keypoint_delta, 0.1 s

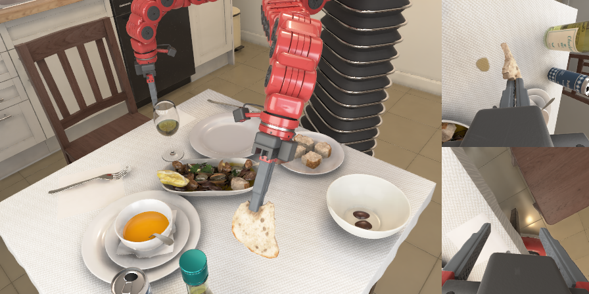R -259 591 1057, 0 100 0, -20 0 98, 80. L 36 497 466, -28 87 -41, -49 -50 -72, 2. Camera 641, -4 61 79, 100 6 0

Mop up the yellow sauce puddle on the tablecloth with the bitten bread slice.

R500500500 L498500500498498498503502504
